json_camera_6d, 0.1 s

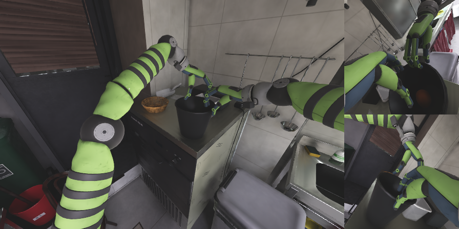R 175 -26 546, -31 52 79, -51 -80 33, 35, tips 15 16 147, 23 66 144, 6 67 143. L 115 -93 596, 11 78 61, -98 17 -4, 85, tips 15 9 143, 23 -90 144, 6 -91 144. Camera 443, 0 -86 -50
{"right": {"position": [0.175, -0.026, 0.546], "rotation": [-0.804, 0.298, -0.514, -0.505, -0.799, 0.327], "gripper": 0.035, "thumb": [0.015, 0.016, 0.147], "index": [0.023, 0.066, 0.144], "middle": [0.006, 0.067, 0.143]}, "left": {"position": [0.115, -0.093, 0.596], "rotation": [0.137, 0.598, -0.790, -0.984, 0.174, -0.039], "gripper": 0.085, "thumb": [0.015, 0.009, 0.143], "index": [0.023, -0.090, 0.144], "middle": [0.006, -0.091, 0.144]}}

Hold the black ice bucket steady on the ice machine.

{"right": {"position": [0.173, -0.009, 0.563], "rotation": [-0.805, 0.298, -0.513, -0.504, -0.799, 0.327], "gripper": 0.027, "thumb": [0.014, 0.021, 0.147], "index": [0.023, 0.061, 0.144], "middle": [0.006, 0.063, 0.143]}, "left": {"position": [0.115, -0.093, 0.596], "rotation": [0.137, 0.598, -0.790, -0.984, 0.174, -0.039], "gripper": 0.085, "thumb": [0.015, 0.009, 0.143], "index": [0.023, -0.091, 0.144], "middle": [0.006, -0.091, 0.144]}}
